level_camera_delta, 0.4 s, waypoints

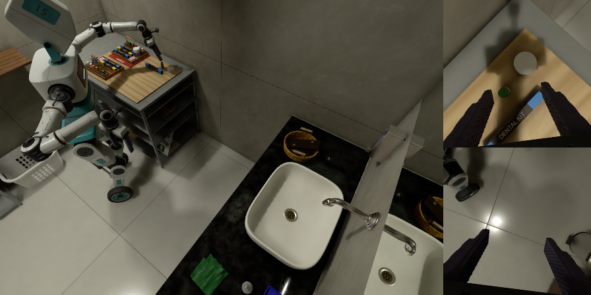R -503 974 723, 0 100 0, 92 0 -39, 87. L -479 1041 1676, 29 95 8, 27 0 -96, 75. Base. Camera 2007, 1 80 60, 100 -1 0

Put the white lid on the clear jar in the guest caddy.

R500500500500500500500 L565556495502485496500 B500500500
